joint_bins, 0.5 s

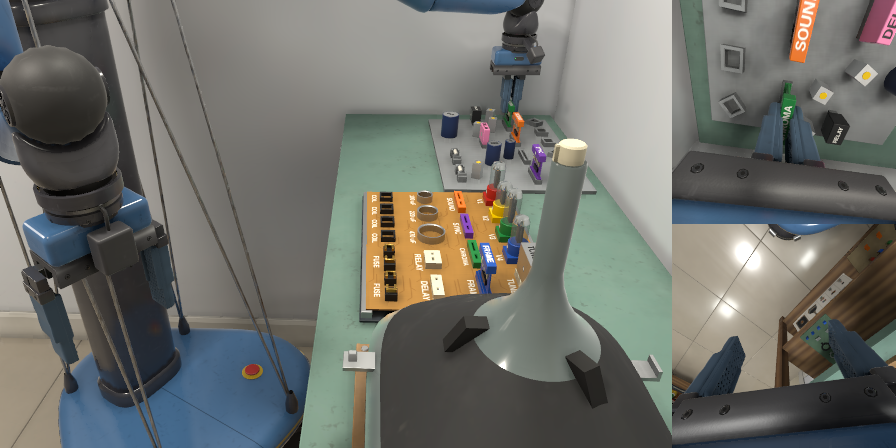R joints 17 -9 121 0 -113 -9, 357 -301 862, 0 0 -100, 14 99 0, 94. L joints 52 40 44 0 -83 68, 432 665 807, 0 1 -100, -87 -49 0, 11. Torso joints 698. Base. Camera 782 -547 1221, -48 72 -51, 84 55 -2

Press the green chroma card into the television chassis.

128 128 128 128 128 128 255 116 107 204 128 73 140 0 128 128 128 128
